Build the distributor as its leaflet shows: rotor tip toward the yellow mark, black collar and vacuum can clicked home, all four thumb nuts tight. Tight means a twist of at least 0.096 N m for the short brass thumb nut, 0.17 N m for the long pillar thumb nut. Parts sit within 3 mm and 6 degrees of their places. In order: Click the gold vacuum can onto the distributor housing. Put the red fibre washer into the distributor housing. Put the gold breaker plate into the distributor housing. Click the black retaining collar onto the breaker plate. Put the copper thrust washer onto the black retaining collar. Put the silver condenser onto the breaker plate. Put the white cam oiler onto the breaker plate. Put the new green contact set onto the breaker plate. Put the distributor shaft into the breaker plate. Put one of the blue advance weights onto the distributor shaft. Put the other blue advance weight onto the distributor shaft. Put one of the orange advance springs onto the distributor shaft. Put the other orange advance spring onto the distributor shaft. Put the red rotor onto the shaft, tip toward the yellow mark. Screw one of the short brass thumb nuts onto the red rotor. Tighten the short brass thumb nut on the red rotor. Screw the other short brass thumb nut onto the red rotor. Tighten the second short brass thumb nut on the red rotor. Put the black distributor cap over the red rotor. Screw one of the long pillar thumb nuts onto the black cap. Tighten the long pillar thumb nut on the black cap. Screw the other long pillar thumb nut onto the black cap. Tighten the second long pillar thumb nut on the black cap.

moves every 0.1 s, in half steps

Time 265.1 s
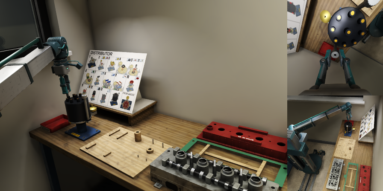C520 R397589545500600501476501403023e393537520

R500504500500664500500
R500504500500664500500
R500504500500664500500
R500504500500666500500
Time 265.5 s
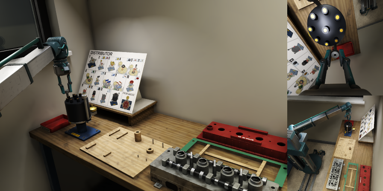C520 R397589545500600500410501456023e393537520

R500504500500666500500
R500504500500666500500
R500504500500664500500
R500504500500664500500
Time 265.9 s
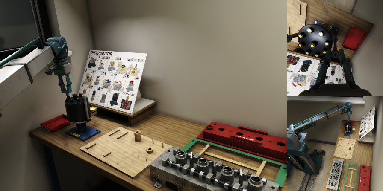C520 R397589545500600500409500542023e393537520

R500504500500664500500
R500504500500664500500
R500504500500664500500
R500504500500664500500
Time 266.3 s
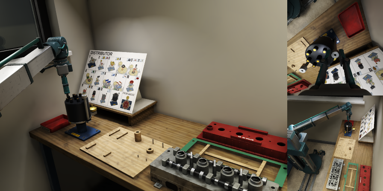C520 R397589545500600500474500597023e393538521

R500504500500666500500
R500504500500666500500
R500504500500666500500
R500504500500664500500
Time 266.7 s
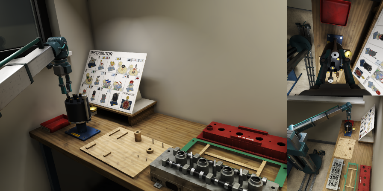C520 R397589545500600500558500581023e393538521

R500504500500664500500
R500504500500656500500
R500504500500616500500
R500504500500568500500
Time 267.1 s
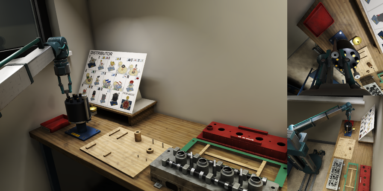C520 R397590545500600500598500519023e393538521

R500504500500530500500
hold
hold
hold
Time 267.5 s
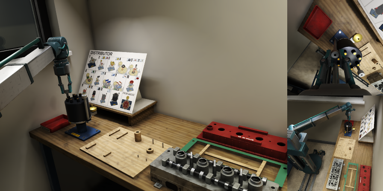C520 R397590545500600500599500510023e393538521

R500500500500452500510
R500496500500402500507
R500496500500362500500
R500494500502344499500
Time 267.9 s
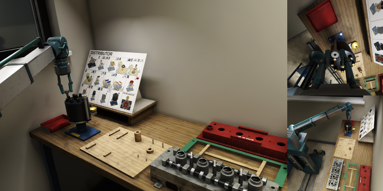C520 R397589545500600500583500555030e393537521

R500498500500340500500
R500498500500338500500
R500500500500338500500
R500500500500338500500
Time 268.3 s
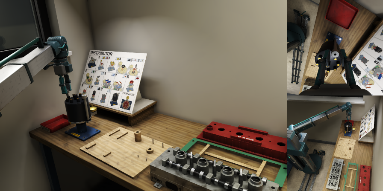C520 R397589545500600500512500599030e393537521

R500500500500338500500
R500500500500336500500
R500500500500336500500
R500500500500336500500
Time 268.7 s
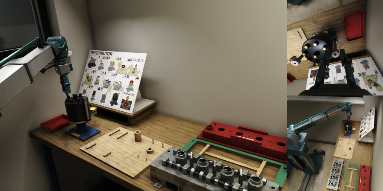C520 R397589545500600500432500573030e393537520

R500500500500338500500
R500500500500338500500
R500500500500338500500
R500500500500338500500
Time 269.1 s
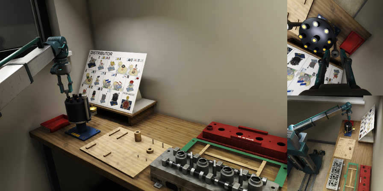C520 R397589545500600500400500495030e393537520

R500500500500336500500
R500500500500336500500
R500500500500336500500
R500500500500338500500
